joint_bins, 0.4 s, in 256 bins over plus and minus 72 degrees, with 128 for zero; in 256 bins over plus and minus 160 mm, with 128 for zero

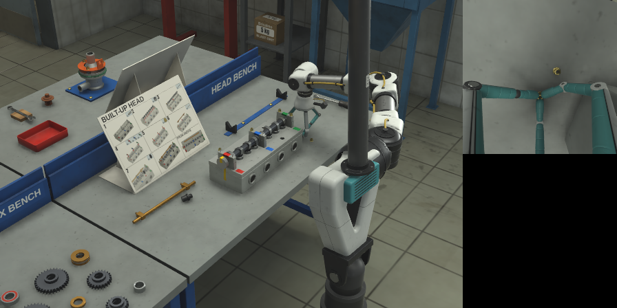R joints 98 64 -105 75 94 -78 -68, 611 -572 -16, 0 0 -100, 20 98 0, 6, tips 0 -9 166, 8 5 167, -8 5 167. Torso joints 281. Base. Camera -750 1268 1388, 58 -61 -54, -73 -69 -2

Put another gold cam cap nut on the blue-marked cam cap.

139 130 129 133 129 117 102 0 128 128 128 128 128 128 128 128 128 128 128 128 128
